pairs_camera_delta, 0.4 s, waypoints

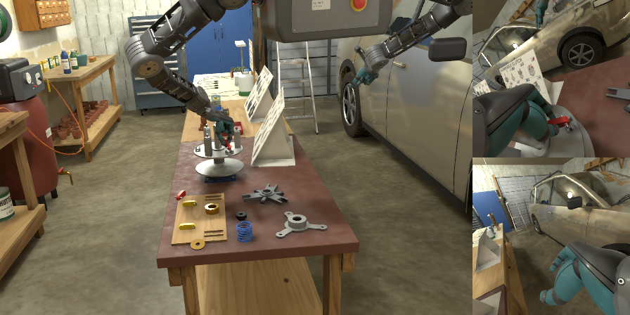R 511 -313 1882, -44 57 70, 69 -29 67, 26, tips 15 18 125, 15 76 126, 6 43 74, -10 41 66. L -40 -64 1740, 8 92 38, -79 29 -54, 1, tips 16 -34 124, 18 -56 125, 7 -45 62, -10 -43 56. Base. Camera 704, -6 -94 -34

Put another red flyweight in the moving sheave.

R: position x=+0 y=+0 z=+0 grip=-1 thumb thumb_x=+0 thumb_y=-1 thumb_z=+0 index index_x=+0 index_y=+0 index_z=+0 middle middle_x=+0 middle_y=+0 middle_z=-1 ring ring_x=+0 ring_y=+0 ring_z=+0 | L: position x=-1 y=+6 z=+2 rotation rx=-0.1 ry=-2.9 rz=-1.0 grip=-1 thumb thumb_x=+2 thumb_y=-12 thumb_z=-4 index index_x=+1 index_y=+13 index_z=-6 middle middle_x=+0 middle_y=+0 middle_z=+0 ring ring_x=+0 ring_y=+0 ring_z=+0 | base forward=+0 left=+0 turn_left=+0.0
